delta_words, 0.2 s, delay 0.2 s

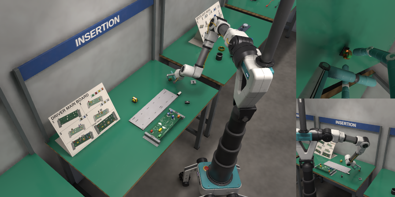R 186 1475 1668, -30 77 57, -35 -64 68, 55, tips 0 53 154, 21 12 199, -21 12 200. Base. Camera 1513, 0 71 70, 100 0 0

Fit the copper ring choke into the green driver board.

R left 6 down 21 away 10 tipaway 0 open 1t500500500m499500501
